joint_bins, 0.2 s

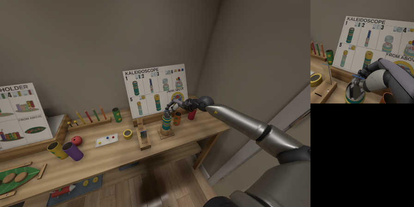R joints 139 86 43 111 111 36 -147, 505 -226 178, 10 67 -73, 99 -8 7, 0, tips 13 34 104, 19 45 105, 5 45 105, -9 36 47. Torso joints 675. Base. Head -19 39. Camera 131 -30 579, 73 -25 -64, -32 -95 0

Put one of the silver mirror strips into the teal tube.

128 128 128 128 128 128 128 0 128 128 128 128 128 128 128 128 128 128 128 128 128 128 128 128 128 128
